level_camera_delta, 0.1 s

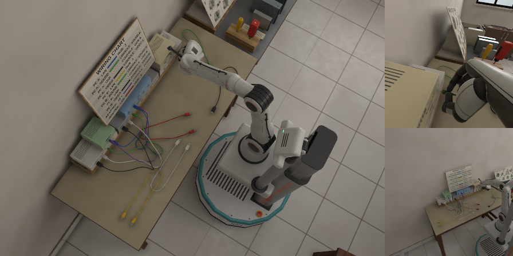R 47 1911 1098, -36 90 26, 58 0 81, 0, tips 24 54 154, 26 79 157, 9 64 89, -15 61 80, -31 59 73. Base. Camera 1973, 5 94 33, 100 -6 0

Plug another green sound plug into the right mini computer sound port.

R495500503501503501501t506526485i505474482m500500500r500501499l501500500 B500500500
